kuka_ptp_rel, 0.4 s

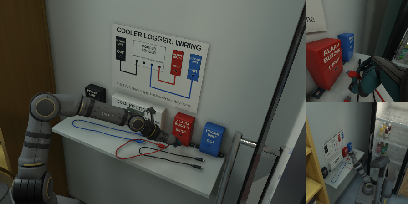R joints -16 26 -71 107 12 15 72, 418 -401 48, 61 -22 -76, -34 -94 0, 6, tips 15 26 90, 15 51 92, 5 38 53. Torso joints 447. Base. Camera -459 -454 746, 85 15 -51, 21 -97 7

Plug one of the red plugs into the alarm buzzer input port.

PTP_REL {A1 15.83, A2 -1.09, A3 16.63, A4 -4.06, A5 4.24, A6 -0.93, A7 -10.09}
GRIP(0.0)
